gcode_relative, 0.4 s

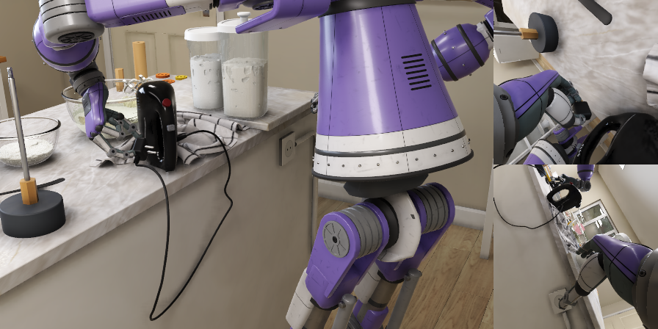R 333 -224 906, 64 16 -75, 30 85 43, 96, tips 15 -12 123, 21 106 124, 4 106 125, -13 107 122. L 318 332 943, -30 -72 -62, 55 -67 51, 32, tips 16 -22 124, 24 -66 125, 7 -72 125, -10 -43 56. Base. Camera -821 746 1346, 80 -49 -36, -53 -85 -2

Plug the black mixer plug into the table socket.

T1 G91 G1 X0.0 Y0.0 Z0.0 A0.0 B0.0 C0.0 S95.9
T2 G91 G1 X0.0 Y0.0 Z0.0 A0.0 B0.0 C0.0 S16.8
